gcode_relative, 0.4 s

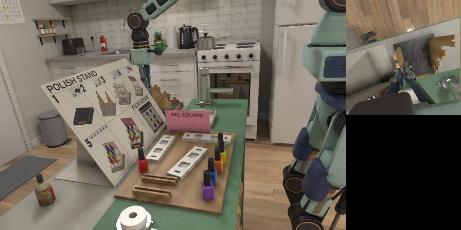R 692 -4 113, -1 0 -100, -1 -100 0, 5. Base. Camera 271 905 376, 31 -88 -35, -95 -30 -8

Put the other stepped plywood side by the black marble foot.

G91 G1 X2.4 Y0.1 Z-7.6 A0.0 B0.0 C0.0 S0.0
